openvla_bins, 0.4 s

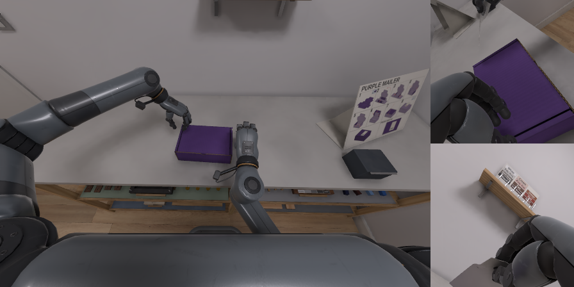R 95 -42 535, 10 -33 94, 6 -94 -34, 0, tips 17 43 123, 24 55 124, 6 54 124, -13 54 120. L -159 -74 631, -11 64 76, -99 -5 -10, 22, tips 17 -28 124, 25 -66 124, 6 -67 125, -14 -67 121. Base. Head 0 55. Camera 1407, 0 -57 -82

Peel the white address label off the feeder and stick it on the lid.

66 121 138 135 130 127 0 128 128 128 128 128 128 128 128 128 128 128 128 128 128 128 128 128 128 60 128 128 128 128 128 128 128 128 128 128 128 128 128 128 128 128 128
